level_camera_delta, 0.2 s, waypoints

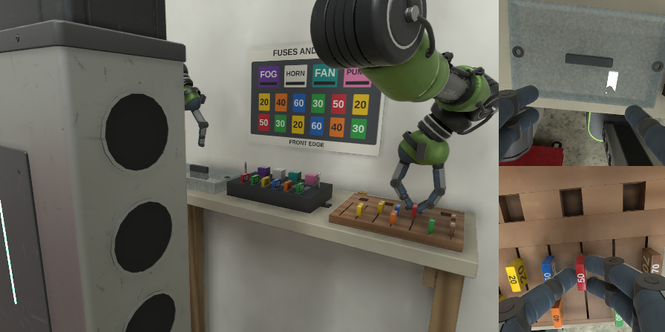R 350 219 646, 0 100 0, 84 0 -55, 5, tips 0 -12 146, 12 10 147, -12 10 147. L -177 132 943, 1 100 4, 84 1 -55, 80, tips 0 49 145, 12 -48 147, -12 -48 147. Base. Camera 1118, 0 22 98, 100 -1 0

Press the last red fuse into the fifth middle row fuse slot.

R488469508500500500495t500528482i500478488m500478488 L500500500500500500501t500500501i500500500m500500500 B500500500
